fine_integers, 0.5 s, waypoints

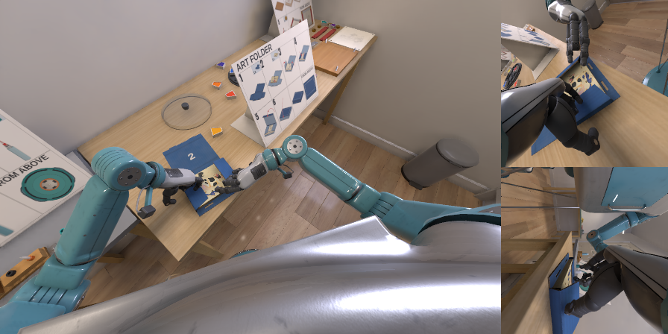R 385 -13 50, 41 68 -60, -65 68 34, 53, tips 14 0 124, 15 92 125, 6 44 74. L 379 124 32, -10 22 -97, -44 86 24, 38, tips 15 -11 113, 15 -83 114, 6 -44 75. Base. Camera 139 -19 527, 49 -14 -86, -27 -96 0
38546,-1346,4954,-6855,22376,7801,5309,1377,-17,12420,1537,9216,12527,610,4367,7425,37896,12381,3205,7165,-29906,-3729,3782,1520,-1076,11331,1493,-8349,11370,607,-4367,7488,0,0,0

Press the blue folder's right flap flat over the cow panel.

38243,-127,4080,-6681,22463,7422,4969,1688,331,12439,1542,9233,12526,612,4369,7436,37826,12559,2034,7127,-29695,-4241,4714,1508,-1105,11329,1339,-10204,11506,607,-4438,7441,-8,15,4
